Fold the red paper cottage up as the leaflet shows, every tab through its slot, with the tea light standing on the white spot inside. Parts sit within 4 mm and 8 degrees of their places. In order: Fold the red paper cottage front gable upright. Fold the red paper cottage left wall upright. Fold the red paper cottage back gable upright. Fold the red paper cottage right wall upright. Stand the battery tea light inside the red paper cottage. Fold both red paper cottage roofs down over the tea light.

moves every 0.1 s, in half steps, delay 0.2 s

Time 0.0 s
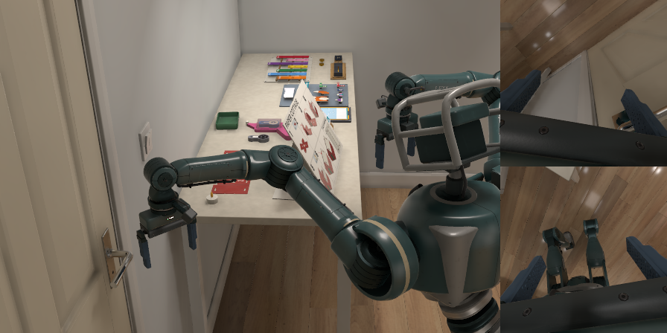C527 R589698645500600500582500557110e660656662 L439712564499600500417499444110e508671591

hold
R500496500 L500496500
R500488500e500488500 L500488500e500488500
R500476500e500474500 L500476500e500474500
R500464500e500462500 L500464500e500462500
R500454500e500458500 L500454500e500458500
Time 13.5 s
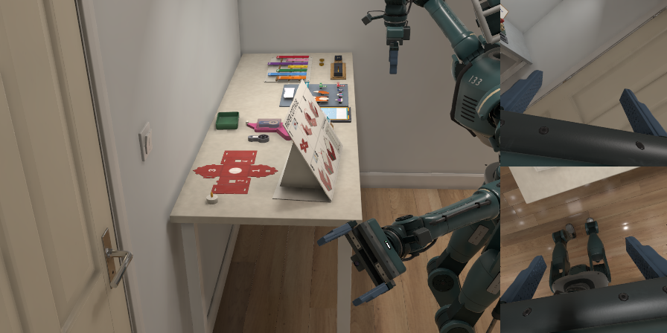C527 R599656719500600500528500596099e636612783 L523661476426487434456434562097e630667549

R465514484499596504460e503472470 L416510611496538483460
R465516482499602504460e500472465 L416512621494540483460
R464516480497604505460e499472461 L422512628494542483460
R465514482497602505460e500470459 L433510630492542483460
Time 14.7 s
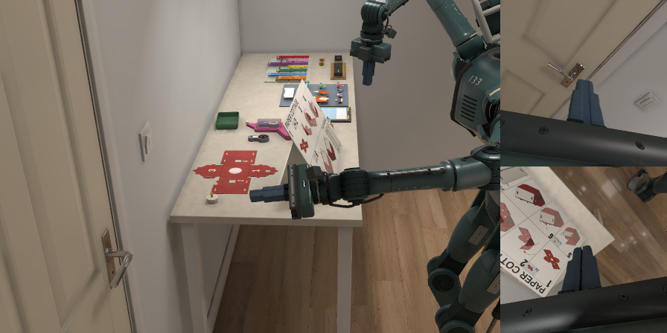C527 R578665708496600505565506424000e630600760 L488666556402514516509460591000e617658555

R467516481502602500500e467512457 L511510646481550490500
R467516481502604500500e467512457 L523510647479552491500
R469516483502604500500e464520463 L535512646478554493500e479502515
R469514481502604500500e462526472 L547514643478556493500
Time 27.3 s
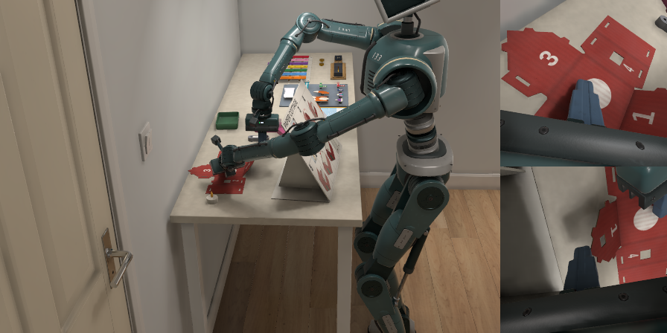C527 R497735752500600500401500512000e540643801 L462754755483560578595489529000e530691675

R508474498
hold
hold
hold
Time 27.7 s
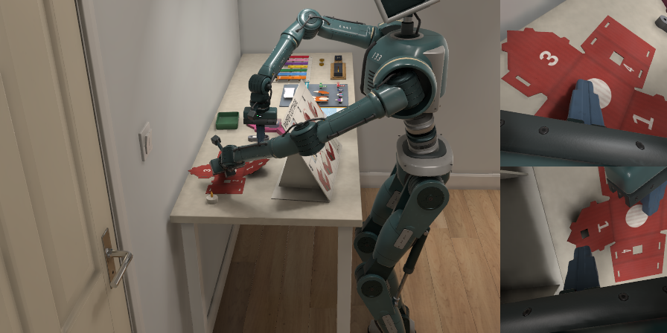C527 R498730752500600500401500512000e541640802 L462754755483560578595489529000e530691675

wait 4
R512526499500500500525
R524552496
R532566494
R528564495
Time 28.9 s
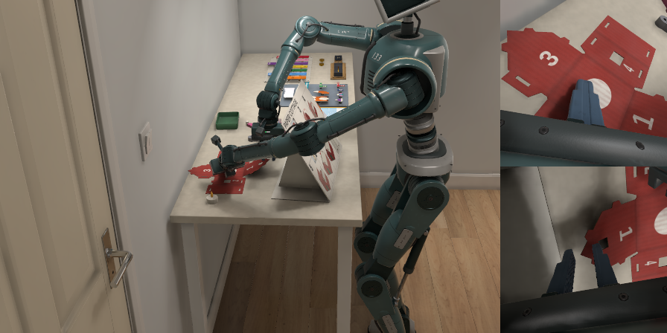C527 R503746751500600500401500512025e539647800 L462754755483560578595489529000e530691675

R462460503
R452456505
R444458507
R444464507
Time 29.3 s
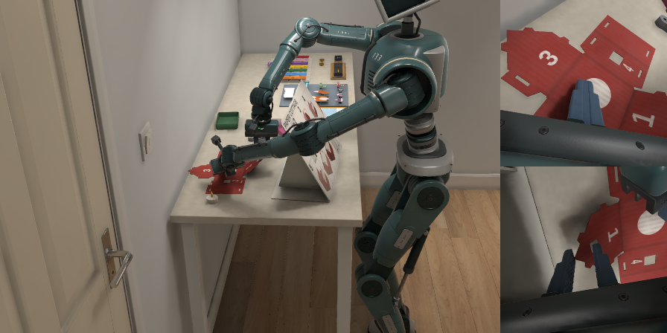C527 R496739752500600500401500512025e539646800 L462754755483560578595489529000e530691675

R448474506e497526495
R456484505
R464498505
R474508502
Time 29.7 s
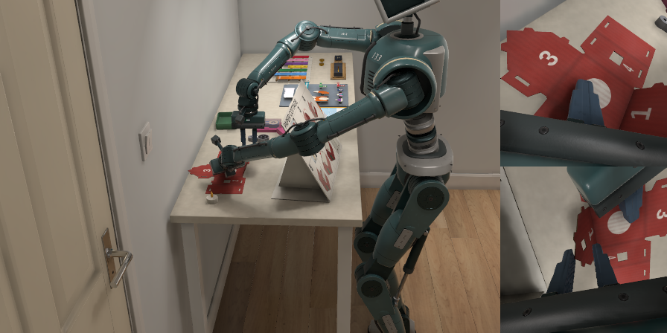C527 R485733753500600500401500512025e539651798 L462754755483560578595489529000e530691674

R486526501
R494540501e498536500
R500546500e496540499
R500542500
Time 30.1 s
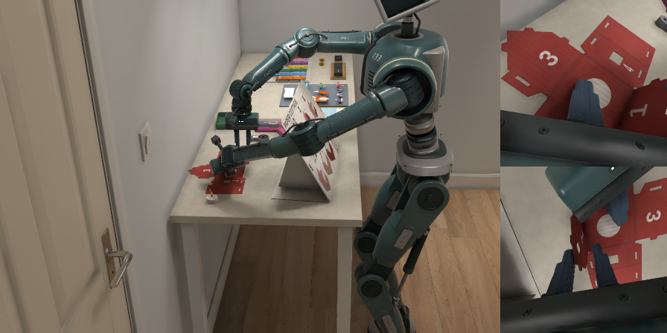C527 R482738754500600500401500512025e538657796 L462754755483560578595489529000e530691674

R498526500500498500500
hold
hold
hold
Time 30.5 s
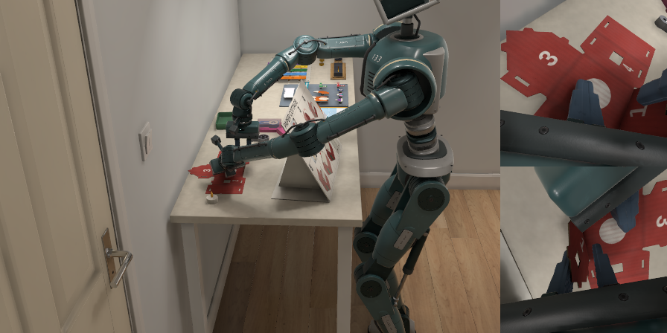C527 R482743754500600500401500511025e538661796 L462754755483560578595489529000e530691674

R500500498500500500496
hold
R500500500500500500496
hold
R498502500500500500496
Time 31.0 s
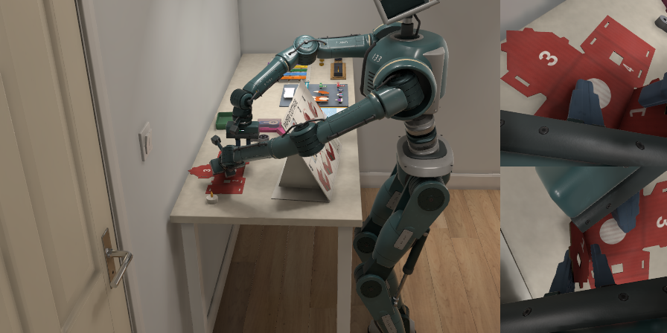C527 R482743753500600500401500511017e538661796 L462754755483560578595489529000e530691674

R498502500
R498502500500500500496
hold
R498500500500500500497
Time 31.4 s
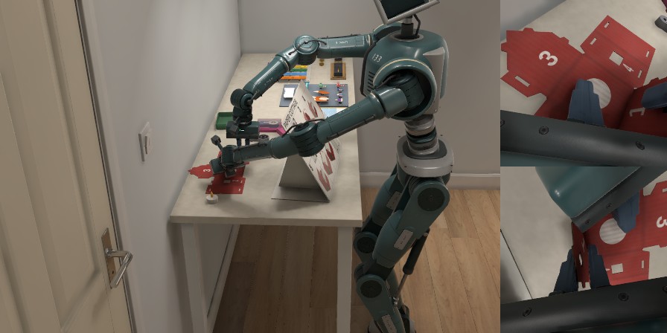C527 R482743754500600500401500511009e538661796 L462754755483560578595489529000e530691674

hold
R500500500500500500497
R500502500
hold
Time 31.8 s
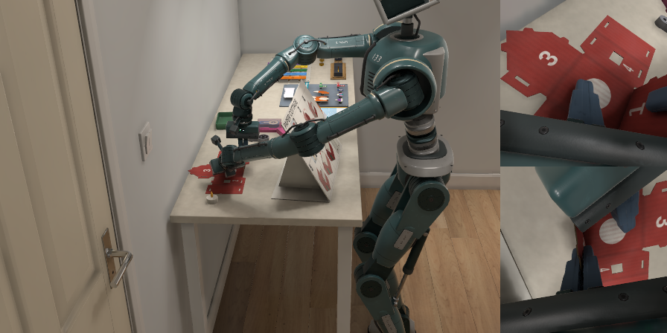C527 R482743754499600500401500511001e538661796 L462754755483560578595489529000e530691674

hold
L503504495
R500502500501500498505 L501494485
L498482457
R502502500 L497470429
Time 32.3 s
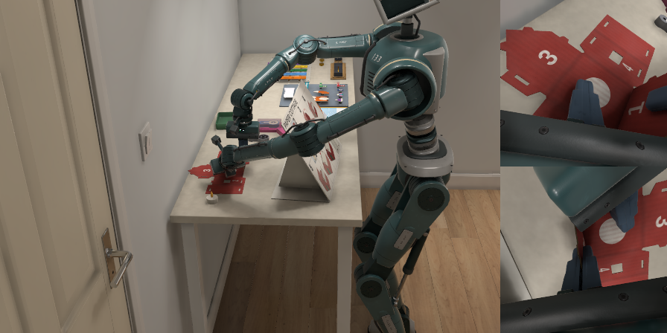C527 R482743754500600500401500512001e538661796 L463753754484561578595488529000e530691672

R508502498500498500500 L501468401502504501500
R513502495 L511474392505508503500
R515502494500496500500 L523484392505514505500
R517502496500494498500 L532488394506518507500
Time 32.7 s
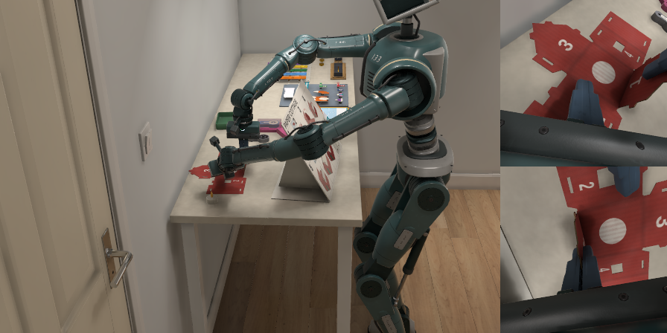C527 R483743753500600500401500511001e538660796 L463747735485560579596489527000e533688657

R520500497494494499500 L543498397508522508500
R525498500485494499500 L551504403508524508500e540504445
R526496506473492500500 L551510424508524508500
R523494511465492500500 L546512446508520508500
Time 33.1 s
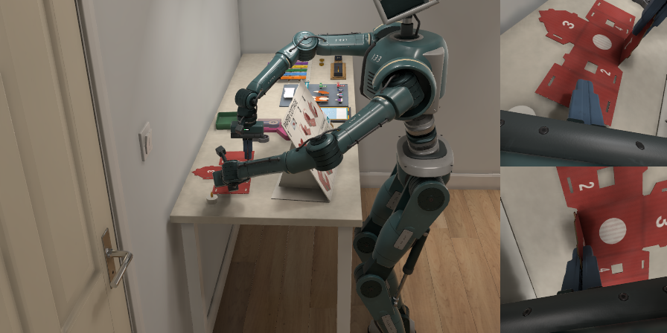C527 R487742752499600495400500507001e538657801 L471746714493555583599494512000e541689643

R524496513461494499500 L539516466506516507500e524520482
R524498513461494499500 L533512484505514505500
R522502507471494499500 L530506511503508503500
R521504501483496498500 L526502541
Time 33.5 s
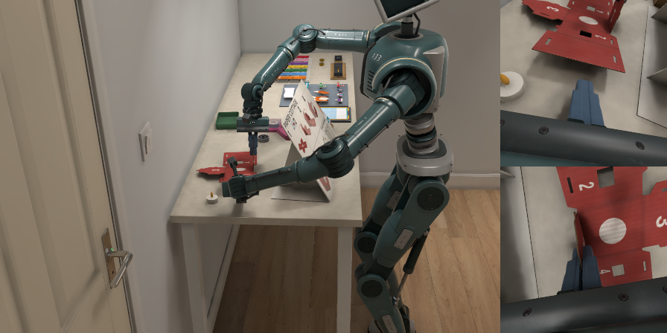C527 R491740755498595470400499502001e541657820 L480749705501551586600499499000e546692639

L517500572
R508508498497498497500 L508498591
L501482590
R503508497501500496500 L499468572
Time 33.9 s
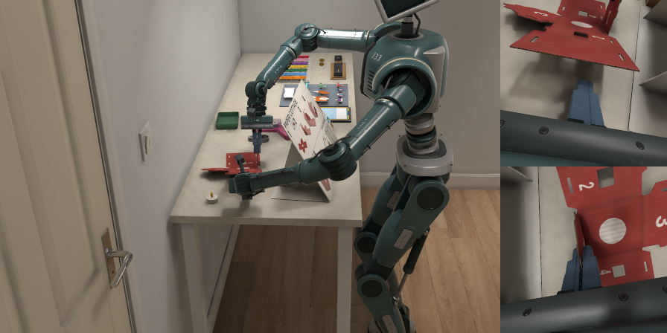C527 R494739755499593463400498500001e542658824 L484749718502550586600500498000e546693640

R502510493510500498500 L499466546
R501512487520500497500 L501476529
R502514481531500499500 L499494515e493494504
R501516477536502497500 L498510511e494500508
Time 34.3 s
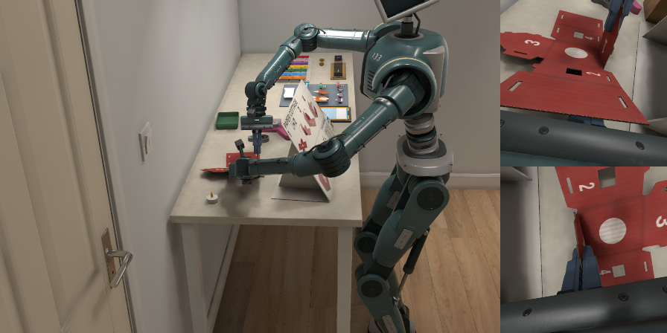C527 R494740754499595470400499499001e541656820 L484743730501551586600500498000e543692643

R501518477539500499500 L497516515
R499518480535500500500 L499514521
R499514488520500499500 L499508523
L499500523
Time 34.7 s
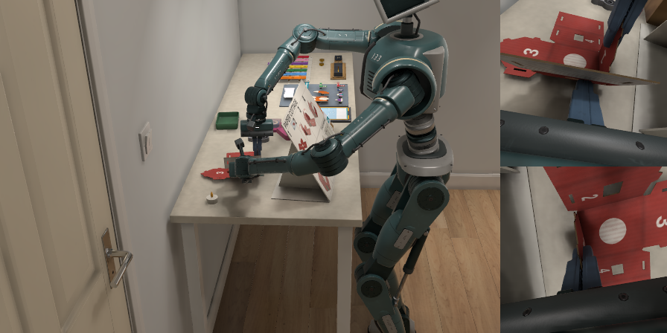C527 R494742750500600497400500499001e538654802 L484745733502550586600500498000e542693645

R500506500500500500500 L499498521
L499498521
L500500516
L499502513
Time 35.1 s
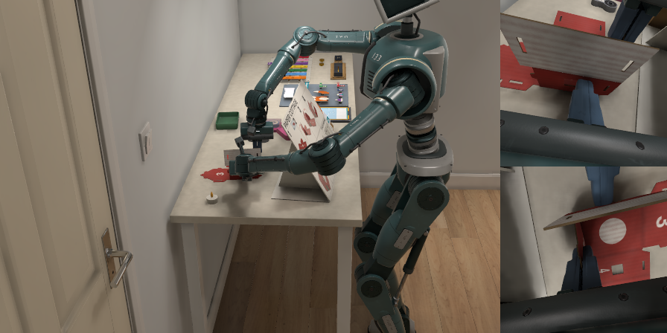C527 R494743749500600500400500499001e538654800 L484745737502550586600500498000e541693647

L500502508
hold
hold
R500498498500492500500 L495502472502506500500
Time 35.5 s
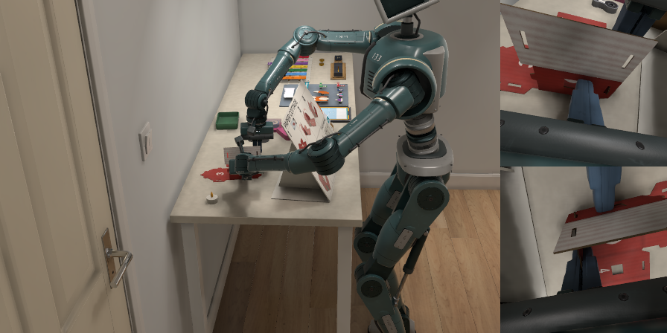C527 R494743750500600500400500500001e538654800 L484745738501551586600500499000e540693648

R498490500500484502500 L487502439502510500500
R495482503501474504500 L482504418500510500500
R493478506501466504500 L486502423500510500500
R494478510501462506500 L488502433500510500500e498490499
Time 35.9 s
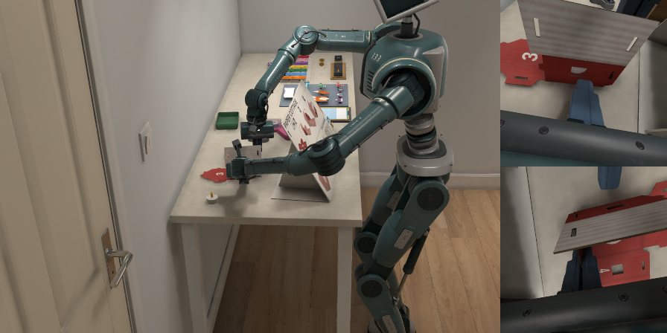C527 R494741750499600500401499489001e539653801 L482745728506550586600500493000e541693647

R494482510499462506500 L490502441500510500500
R494484508499462504500 L489502447500508500500
R492486510499462504500 L490502451500506500500
R492488510497462505500 L490502457500506500500
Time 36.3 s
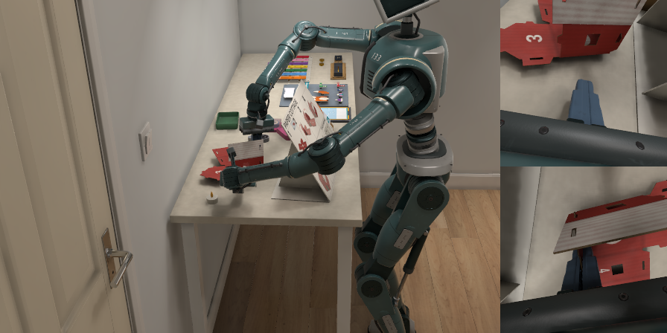C527 R493737752495600498407494463001e539650805 L479746715512550586599500487000e540692647

R494490510497462505500 L492502459500506500500
R494492510497462505500 L493502465500506500500
R492492510497462505500 L494502468498504500500
R492496510497462503500 L494500475498504500500
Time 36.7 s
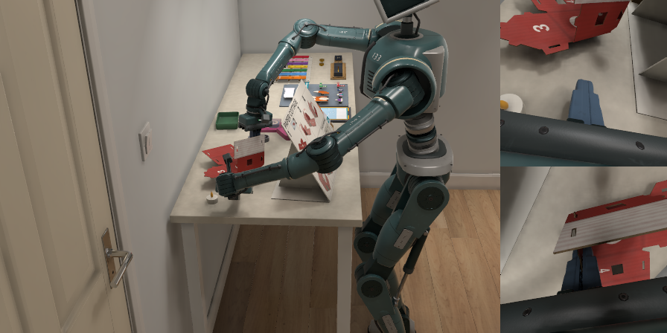C527 R491735754492599494422490439001e540650810 L478746707515549586598500483000e539692649

R492498510497462503500 L495500479
R490500511497462503500 L497500486500502500500
R490500511497462503500 L500502492
R492502510497462503500 L500500498
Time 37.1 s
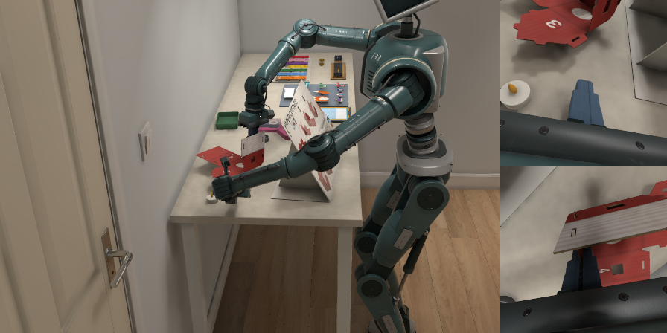C527 R489734756492599488442486420001e540652814 L477746702517550585598500481000e538692651

R490500511495462503500
R490500511494464501500
R490502511496466501500 L501500506
R494502508498474500500 L505502528
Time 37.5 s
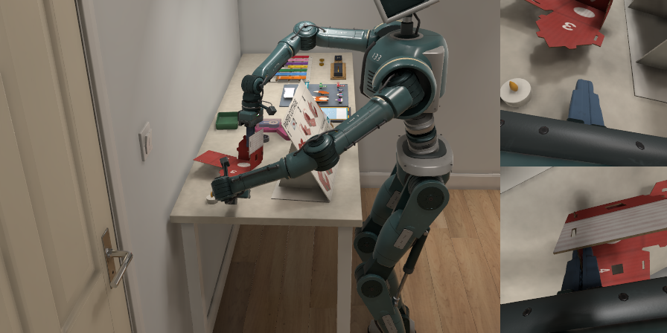C527 R487734758494598483466481408001e541655818 L477746702517550585598500480000e538691652

R495500503498484500500 L511500555
R498500500 L516492574e502498491
L516480576e500490490
R500502500502500500500 L512462557
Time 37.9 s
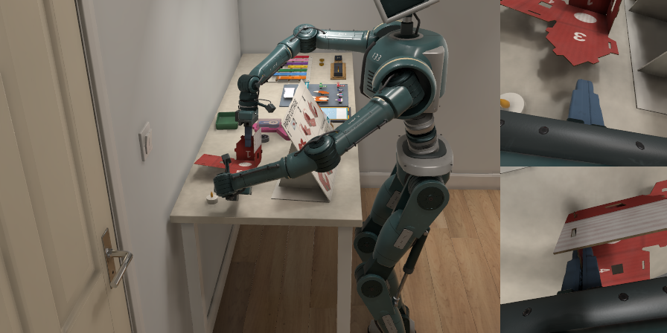C527 R486734759496598480479480404001e541657818 L479746712517550585598500480000e538692650

R500508498506500499500 L507454535
R498524492516500498500 L504486526
R497540488526500496500 L507528527
R497542486525500494500 L508554533
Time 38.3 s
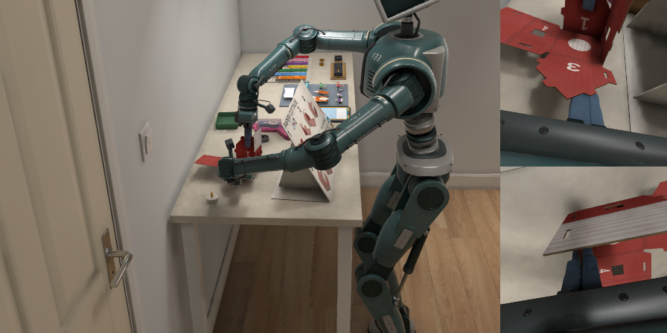C527 R486736759497599485478485404001e540658815 L480739721517550585598500480000e538689648

R497534488521500495500 L507552535
R499518494 L508534533
R500508498504500501500 L506514525
L505504519
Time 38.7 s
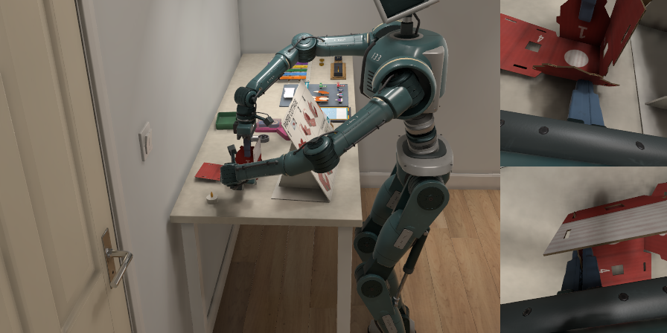C527 R485743756500600500478500402001e538662803 L482749728517550585598500480000e538695654

L502502516
L501504512
L502506508
L501506506
